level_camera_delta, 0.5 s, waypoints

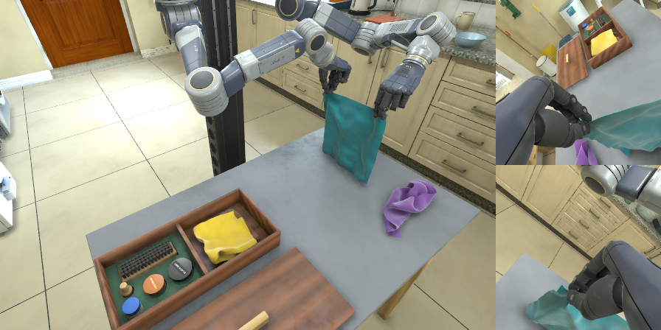R 256 402 846, 10 99 8, 79 -12 59, 0, tips 16 38 123, 18 49 125, 5 38 120, -10 43 56, -22 42 51. L 362 400 679, -9 99 -8, 74 13 67, 0, tips 17 -41 125, 25 -51 126, 7 -48 126, -10 -43 56, -22 -42 51. Base. Camera 654, -2 65 76, 100 3 0

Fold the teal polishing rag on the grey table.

R469541481497499503500t501519492i501487494m500499499r500500500l500500500 L469540480503500497500t500480492i496510496m498510494r500500500l500500500 B500500500
